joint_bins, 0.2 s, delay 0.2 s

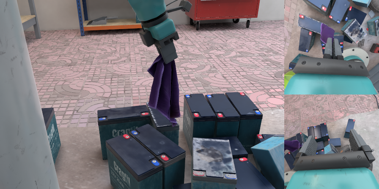R joints 40 78 84 117 49 -6, 625 -359 526, 84 34 -43, 40 -92 5, 94. L joints -6 94 87 23 -18 121, 545 22 410, 28 -24 -93, -64 -77 1, 5. Camera -81 -256 622, 78 46 -43, 49 -87 -3

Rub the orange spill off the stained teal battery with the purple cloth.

128 128 128 128 128 128 255 142 125 116 135 136 113 0
